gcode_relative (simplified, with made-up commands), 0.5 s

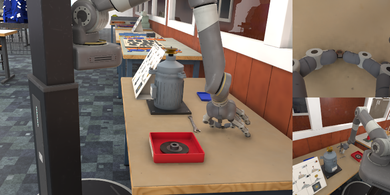R 508 -334 19, 54 24 -81, 57 -81 14, 10, tips 0 -20 158, 30 95 176, 0 13 160, -30 96 175. Base. Camera -400 -1036 488, 55 78 -31, 82 -57 4

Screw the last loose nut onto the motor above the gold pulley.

G91 G1 X-0.5 Y-0.5 Z-0.6 A0.0 B0.0 C0.0 S19.5
M100 (thumb) 0.0 -9.7 2.0
M100 (middle) 0.0 11.5 2.2
M100 (ring) 0.0 0.9 -1.0
